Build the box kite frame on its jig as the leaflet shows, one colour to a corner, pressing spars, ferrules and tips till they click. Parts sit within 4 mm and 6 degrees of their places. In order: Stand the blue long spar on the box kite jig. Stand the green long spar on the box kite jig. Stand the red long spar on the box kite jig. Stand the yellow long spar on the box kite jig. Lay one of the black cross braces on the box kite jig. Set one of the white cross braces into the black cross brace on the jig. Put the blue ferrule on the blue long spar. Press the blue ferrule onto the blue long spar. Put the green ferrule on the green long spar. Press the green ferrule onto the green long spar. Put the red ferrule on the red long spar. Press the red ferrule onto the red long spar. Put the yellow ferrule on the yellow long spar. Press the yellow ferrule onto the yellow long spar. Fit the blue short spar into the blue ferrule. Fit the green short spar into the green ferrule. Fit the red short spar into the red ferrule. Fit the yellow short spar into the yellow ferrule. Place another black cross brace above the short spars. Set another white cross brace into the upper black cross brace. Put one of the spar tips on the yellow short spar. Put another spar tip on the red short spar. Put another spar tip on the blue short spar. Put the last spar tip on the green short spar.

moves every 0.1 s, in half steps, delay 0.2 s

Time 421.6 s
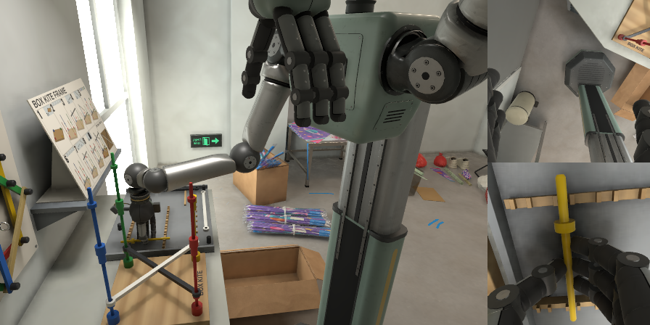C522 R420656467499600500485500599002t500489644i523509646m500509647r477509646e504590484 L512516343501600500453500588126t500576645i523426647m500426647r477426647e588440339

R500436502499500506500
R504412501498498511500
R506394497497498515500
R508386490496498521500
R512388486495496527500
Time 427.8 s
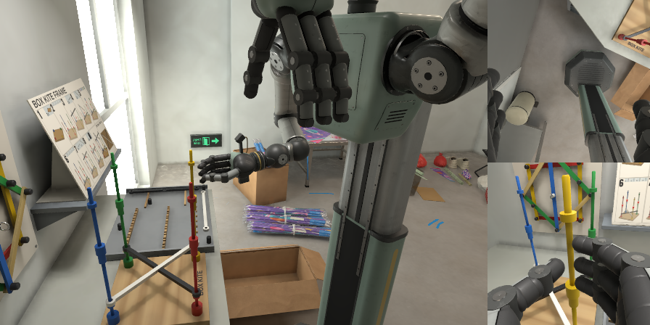C522 R475590451416515447446499584016t500483644i523517646m500517646r477516646e538567562 L512516343501600500453500588126t500576645i523426647m500426647r477426647e588440339

R506502511508478490500e411434538
R507500503505482493500t500499500e368450511
R504500499501486496500e368462491
R499504506504490497500e391466483
R494504521508494499500e410458486
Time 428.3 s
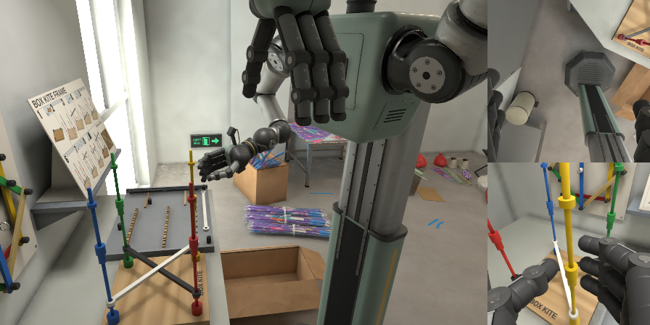C522 R476591453429525434431499573020t500480645i523518646m500518646r477518647e511550569 L512516343501600500453500588126t500576645i523426647m500426647r477426647e588440339

R494504521508494499500e431458488
R499502514506494499500e450462495
R500502512504494497500e462466495
R498502513504494497500e472462501
R496504513506492497500e485458507
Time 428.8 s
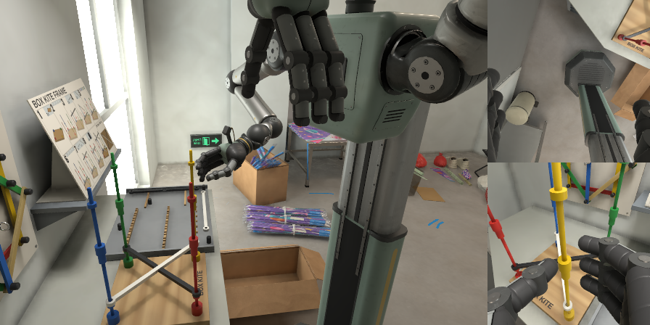C522 R475592457434530431427497568021t500480645i523518646m500518646r477518647e494540567 L512516344501600500453500588126t500576645i523426647m500426647r477426647e588440339

R498504511506492497500
R500502510504492497500
R500500510504492497500
R500502510506492499500
R500502510506492499500
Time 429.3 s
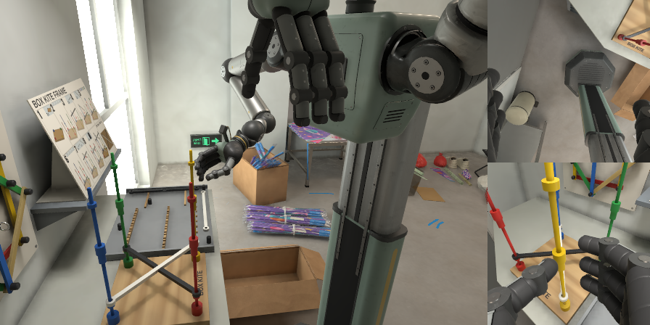C522 R474594460440535428422496563021t500480645i523518646m500518646r477518647e492529569 L511516344501600500453500588126t500576645i523426647m500426647r477426647e588440339

R490508526508484497500
R472522558517470495500
R455534587525462493500
R447540601528460495500
R443542604528460499500
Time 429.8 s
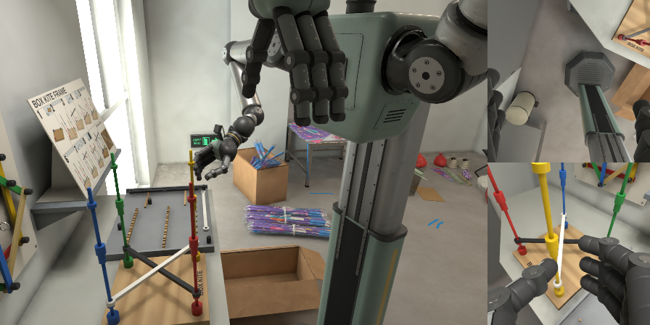C522 R469598469454544423412492547021t500480645i523518646m500518646r477518647e496506574 L512516343501600500453500588126t500576645i523426647m500426647r477426647e588440339

R439544602529456501500
R438544598529452501500
R436544597529448503500
R439546590530446507500
R440544586530446509500
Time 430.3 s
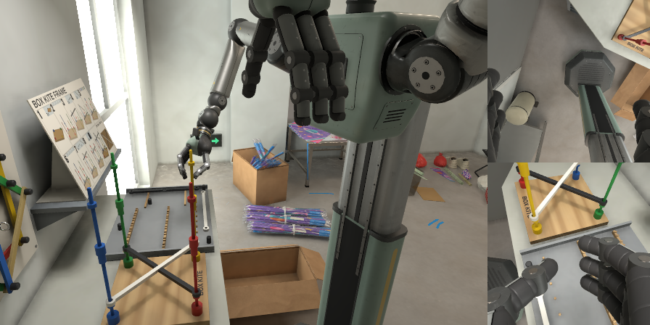C522 R453611497487565425401484504021t500480645i523518646m500518646r477518647e497498574 L512516344501600500453500588126t500576645i523426647m500426647r477426647e588440339

R441544582530444511500
R446544575531442513500
R450544572529442513500
R453542567525442516500
R456540563526440518500e443576443
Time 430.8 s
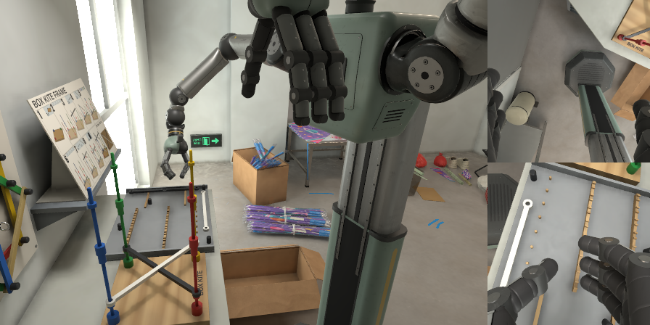C522 R436624522513583446416481450021t500480645i523518646m500518646r477518647e487518568 L511516344501600500453500588126t500576645i523426647m500426647r477426647e588440339

R456542563526438520500e444552439
R454542563524440522500e447538442
R455542565522440522500e458526447
R453544567521440525500e467524453
R451548568519440529500
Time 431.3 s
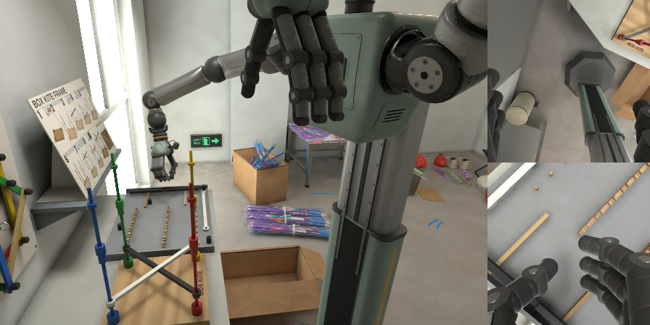C522 R423635541518595474457483411021t500480645i523518646m500518646r477518647e474532554 L511516344501600500453500588126t500576645i523426647m500426647r477426647e588440339

R455548565517444529500
R464540551516454523500
R474532537515466518500
R485526521514480512500
R494520509512490508500
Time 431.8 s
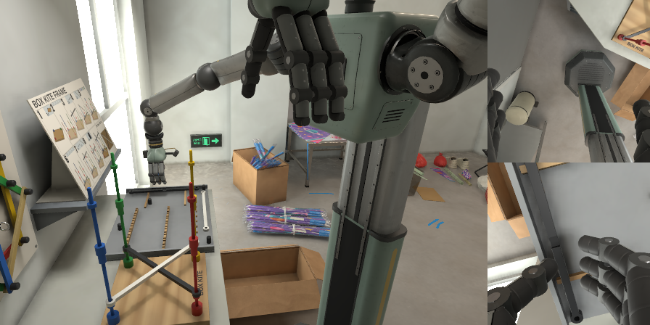C522 R410648558502600494508494400021t500480645i523518646m500518646r477518647e470537548 L512516344501600500453500588126t500576645i523426647m500426647r477426647e588440339

R500512500
R502506500502498502500
hold
hold
hold
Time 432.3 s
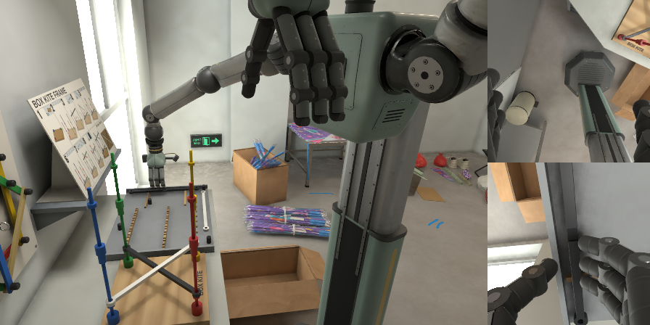C522 R408652560499600500513500401021t500480645i523518646m500518646r477518647e470538547 L511516344501600500453500588126t500576645i523426647m500426647r477426647e588440339

hold
hold
R506496497
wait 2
R500508486500498500500
R497520474500494500500
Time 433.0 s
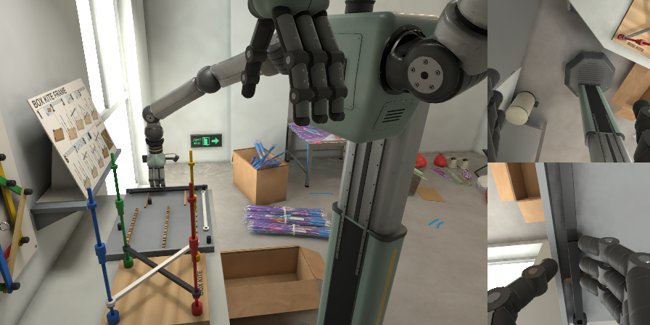C522 R409652560499600500513500401021t500480645i523518646m500518646r477518647e471538548 L512516344501600500453500588126t500576645i523426647m500426647r477426647e588440339

R498520478
R503510491
R505502493
R506498489
R507498481
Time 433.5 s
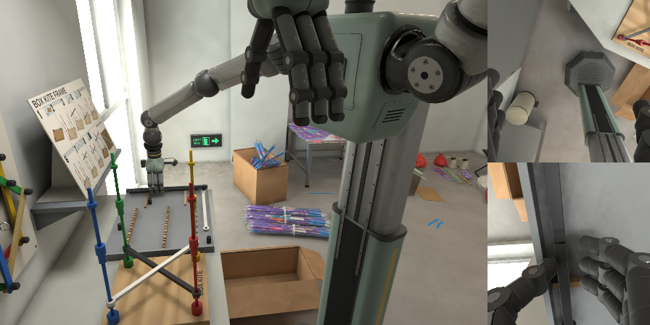C522 R408656555500600500516500401021t500480645i523518646m500518646r477518647e469541544 L511516344501600500453500588126t500576645i523426647m500426647r477426647e588440339

R508498474
R504494479
R503490493
R501486508
R501484518
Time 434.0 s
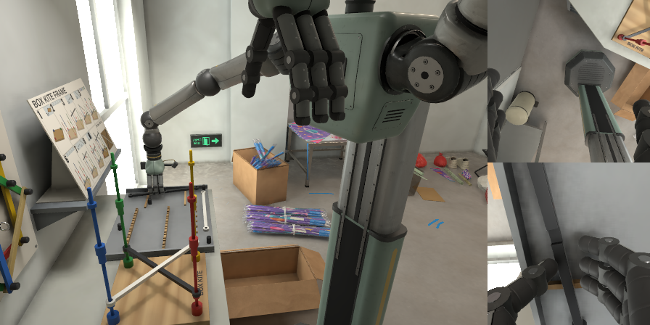C522 R409655551499600500516500401021t500480645i523518646m500518646r477518647e470540546 L512516344501600500453500588126t500576645i523426647m500426647r477426647e588440339

R502486514
R503490504
hold
hold
hold
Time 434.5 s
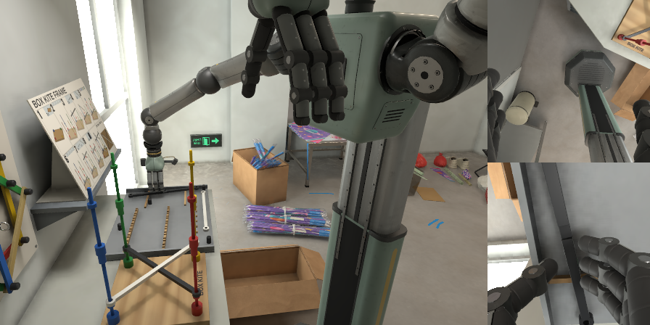C522 R408653554499600500516500401021t500480645i523518646m500518646r477518647e470539547 L512516344501600500453500588126t500576645i523426647m500426647r477426647e588440339

hold
R497508496500484500500
R495520493500472502500
R497520492500480502500
R502514498
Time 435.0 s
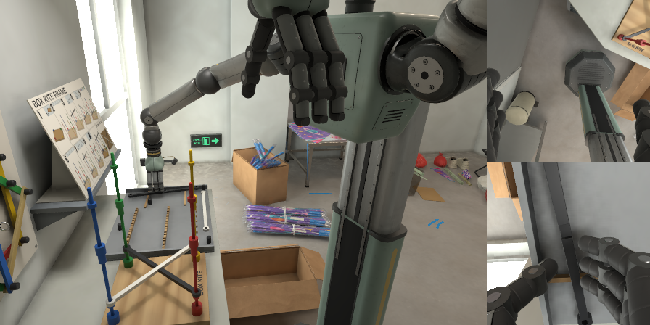C522 R407655553499600500526500404021t500480645i523518646m500518646r477518647e469541544 L512516344501600500453500588126t500576645i523426647m500426647r477426647e588440339

hold
hold
hold
Rt500503500i500497500m500497500r500496500
Rt500505500i500496500m500496500r500495500
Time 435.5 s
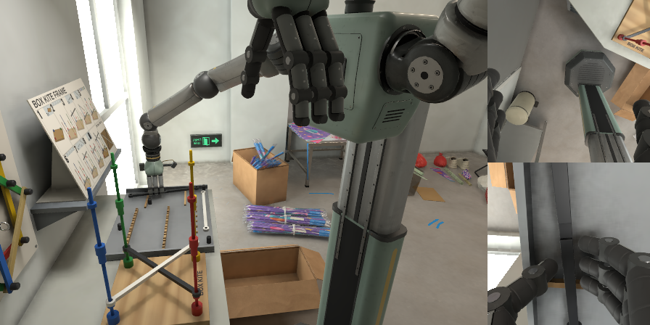C522 R407657553499600500529500404021t500480645i523518646m500518646r477518647e469542543 L511516344501600500453500588126t500576645i523426647m500426647r477426647e588440339

Ri500496500m500496500r500495500
Rt500505500i500496500m500496500r500494500
Rt500505500i500496500m500496500
Ri500496500m500496500
Rt500504498i500499499m500499499r500497498
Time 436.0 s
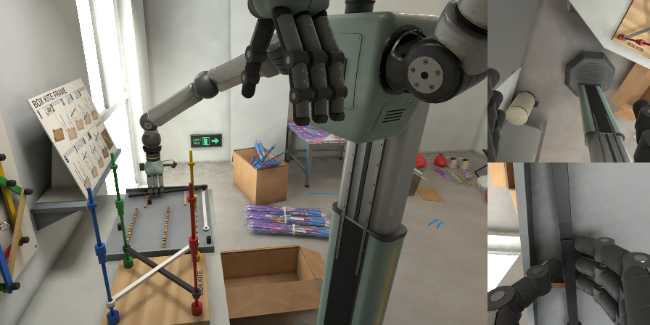C522 R407657553499600500529500404010t500485645i523513646m500513646r477512647e469542543 L511516344501600500453500588126t500576645i523426647m500426647r477426647e588440339

Rt500511495i500495498m500495498r500493497
Rt500519490i500491496m500492496r500490495
Rt500519490i500490496m500491496r500489495
Ri500489495m500490496r500488495
Rt500518491
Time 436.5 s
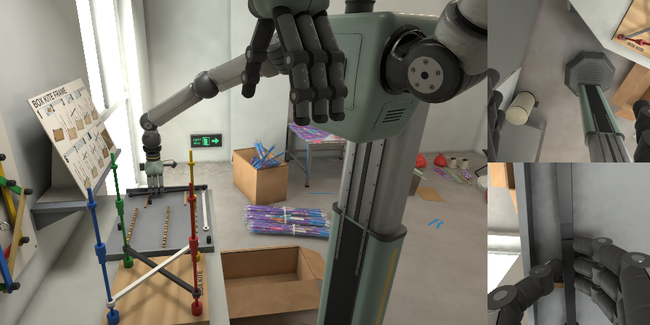C522 R407657553499600500529500404007t500488644i523513646m500512646r477511646e469542543 L511516344501600500453500588126t500576645i523426647m500426647r477426647e588440339

Ri500489496
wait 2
R504488497
R504476497
R503456495500498500500
R506436489500494500500
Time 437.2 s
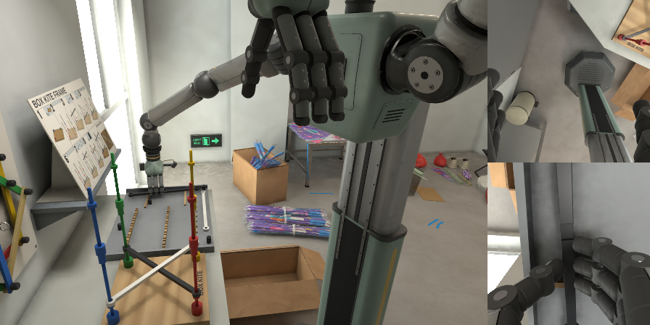C522 R407656552499600500529500404006t500488644i523513646m500512646r477511646e469540545 L511516344501600500453500588126t500576645i523426647m500426647r477426647e588440339

R512416467500484500500
R518404444500474498500
R525406424500464498500
R529418412500456498500
R530430405500454498500
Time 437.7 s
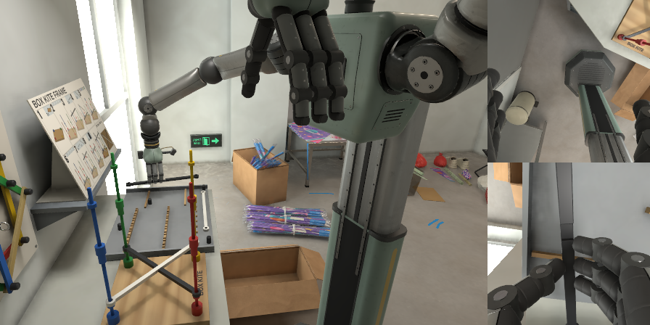C522 R410636544499600500543500410006t500488644i523513646m500512646r477511646e475526557 L512516344501600500453500588126t500576645i523426647m500426647r477426647e588440339

R531436401498452498500
R533442401498450498500
R532444397500448498500
R534446392500448498500e473498472
R534448392500448500500e468492467
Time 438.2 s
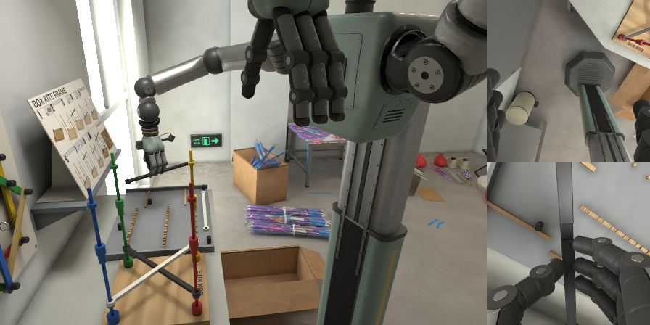C522 R418618517499600499579500439006t500488644i523513646m500512646r477511646e474522557 L511516344501600500453500588126t500576645i523426647m500426647r477426647e588440339

R534448394500450500500e460482458
R536446394500450498500e457470453
R535446398500450498500e454458445
R535446400500452500500e455452439 Le496500501
R537442398500454500500e455442431 Le498500500
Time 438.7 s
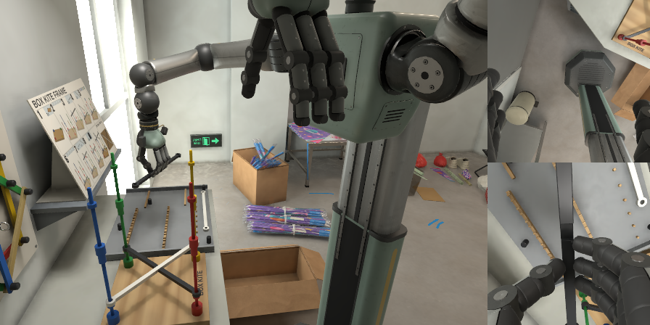C522 R428602486500600500599500488006t500488644i523513646m500512646r477511646e464515546 L511516344501600500453500588126t500576645i523426647m500426647r477426647e588440339

R537440398500454498500e459430420
R537438398500454498500e464420415 Le494502499
R535438402500456500500e474412413
R537436402500458500500e485402407
R538436406500460500500e496414407
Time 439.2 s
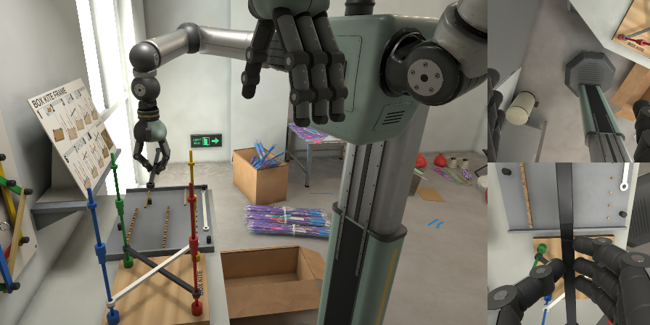C522 R437586458500600500595500532006t500488644i523513646m500512646r477511646e454494526 L511516344501600500453500588126t500576645i523426647m500426647r477426647e588440339

R538432406500460498500t500517492i500488495e504422410
R538430406498462498500e509434411
R538434408498462500500e511448415
R537440410500462500500e513458416
R533448421500466500500e523454423
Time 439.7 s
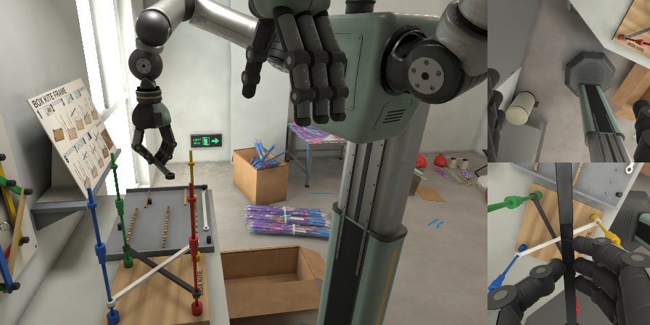C522 R446570434500600500578500562006t500488644i523512646m500512646r477511646e455474501 L512516343501600500453500588126t500576645i523426647m500426647r477426647e588440339

R526464441500474498500e524460441
R516486465500482500500
R509502482498488500500
R504510497
R500506502
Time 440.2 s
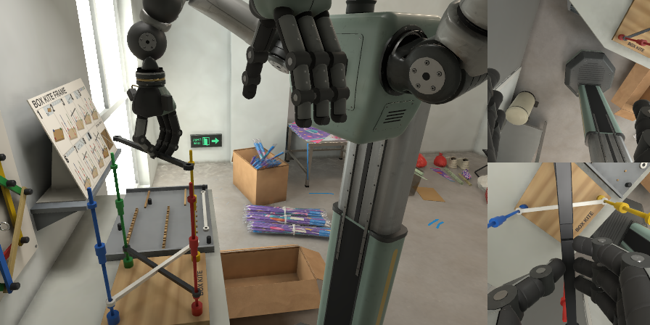C522 R453561417499600501560500580006t500488644i523512646m500512646r477511646e460466487 L512516343501600500453500588126t500576645i523426647m500426647r477426647e588440339

R500502502
R502500502
hold
hold
hold
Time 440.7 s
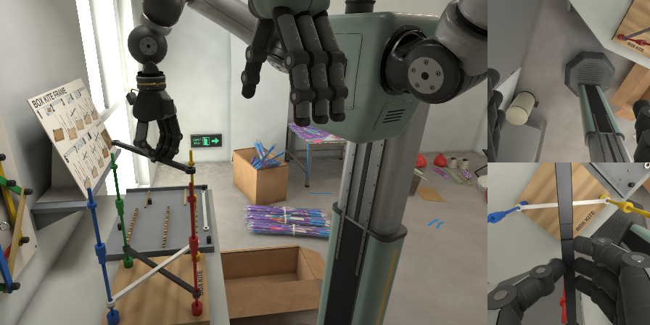C522 R453562417500600500559500581006t500488644i523512646m500512646r477511646e459467487 L512516343501600500453500588126t500576645i523426647m500426647r477426647e588440339

hold
R501498504
R499500506
hold
hold
R503502483502496500500
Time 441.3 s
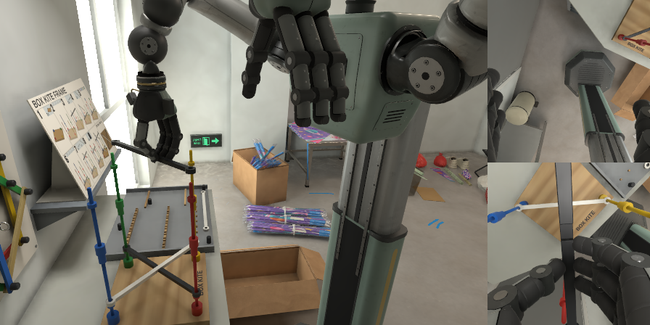C522 R453563417500600500559500581006t500488644i523512646m500512646r477511646e459467488 L512516343501600500453500588126t500576645i523426647m500426647r477426647e588440339

R504506467504494497500
R505508471504496497500
R504510487
R502510500
R501508504
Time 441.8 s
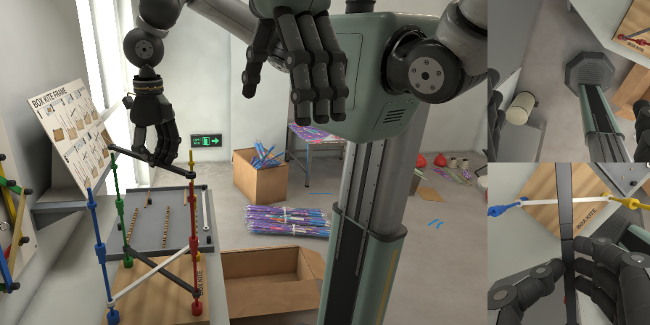C522 R453565411501600503557497582006t500488644i523512646m500512646r477511646e460468480 L512516343501600500453500588126t500576645i523426647m500426647r477426647e588440339

R503508506
R503508504
R502510502
R502512502
hold
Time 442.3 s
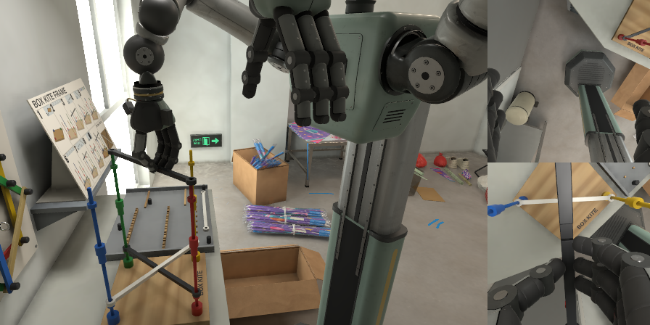C522 R453567412501600502557498582006t500488644i523512646m500512646r477511646e459470480 L512516343501600500453500588126t500576645i523426647m500426647r477426647e588440339

hold
R501498504
hold
R501500504
R500514502
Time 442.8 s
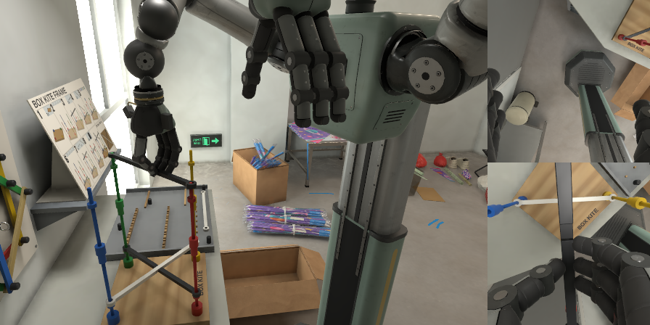C522 R453569412501600502557497582006t500488644i523512646m500512646r477511646e459471480 L512516343501600500453500588126t500576645i523426647m500426647r477426647e588440339

R500530502
R502528502
R502520502
R502512502500498498500i500487494
R503506504
